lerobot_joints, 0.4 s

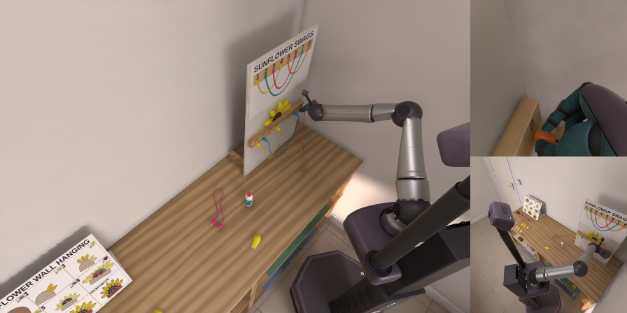R joints 15 63 53 78 67 -54 -29, 769 121 1076, 55 34 -77, 53 -85 1, 1, tips 16 36 123, 16 60 125, 6 45 63, -10 43 56, -22 42 51. Torso joints 802. Base. Camera -260 686 2096, 61 -12 -79, -20 -98 -1
{"j1.pos": 15.0, "j2.pos": 63.0, "j3.pos": 52.8, "j4.pos": 78.1, "j5.pos": 67.0, "j6.pos": -53.5, "j7.pos": -29.5, "grip.pos": 1, "thumb_x.pos": 15.5, "thumb_y.pos": 36.4, "thumb_z.pos": 123.1, "index_x.pos": 15.5, "index_y.pos": 60.2, "index_z.pos": 125.2, "middle_x.pos": 6.4, "middle_y.pos": 45.0, "middle_z.pos": 63.2, "ring_x.pos": -9.9, "ring_y.pos": 43.2, "ring_z.pos": 56.2, "little_x.pos": -21.7, "little_y.pos": 42.0, "little_z.pos": 51.2, "t1.pos": 801.6, "forward.pos": 0.0, "left.pos": 0.0, "turn_left.pos": 0.0}

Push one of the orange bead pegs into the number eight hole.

{"j1.pos": 14.4, "j2.pos": 63.4, "j3.pos": 52.9, "j4.pos": 77.4, "j5.pos": 66.9, "j6.pos": -53.2, "j7.pos": -29.7, "grip.pos": 0, "thumb_x.pos": 20.9, "thumb_y.pos": 63.9, "thumb_z.pos": 110.5, "index_x.pos": 21.5, "index_y.pos": 29.6, "index_z.pos": 110.1, "middle_x.pos": 6.3, "middle_y.pos": 44.5, "middle_z.pos": 63.6, "ring_x.pos": -9.9, "ring_y.pos": 42.6, "ring_z.pos": 56.3, "little_x.pos": -21.3, "little_y.pos": 41.4, "little_z.pos": 51.4, "t1.pos": 801.6, "forward.pos": -0.1, "left.pos": -0.1, "turn_left.pos": 0.0}
